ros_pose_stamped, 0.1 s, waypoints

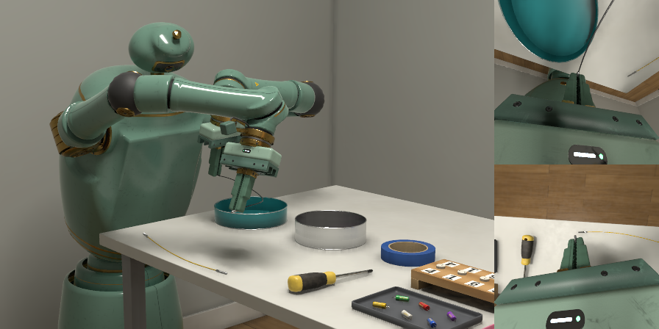R 691 -257 135, 4 -46 -89, -99 -14 3, 4. L 398 -17 131, -25 1 -97, 1 -100 -1, 4. Camera 1760 -1430 524, -65 73 -19, 75 66 -1
right_pose: {position: {x: 0.6911, y: -0.2569, z: 0.1349}, orientation: {x: 0.736, y: -0.634, z: 0.169, w: 0.168}}
right_gripper: {position: 0.0036}
left_pose: {position: {x: 0.3982, y: -0.0165, z: 0.1307}, orientation: {x: -0.992, y: -0.005, z: 0.124, w: 0.003}}
left_gripper: {position: 0.0036}

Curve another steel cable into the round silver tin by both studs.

right_pose: {position: {x: 0.6567, y: -0.2209, z: 0.1335}, orientation: {x: 0.553, y: -0.797, z: 0.114, w: 0.216}}
right_gripper: {position: 0.0000}
left_pose: {position: {x: 0.4339, y: 0.0206, z: 0.1306}, orientation: {x: -0.983, y: -0.122, z: 0.133, w: -0.008}}
left_gripper: {position: 0.0000}
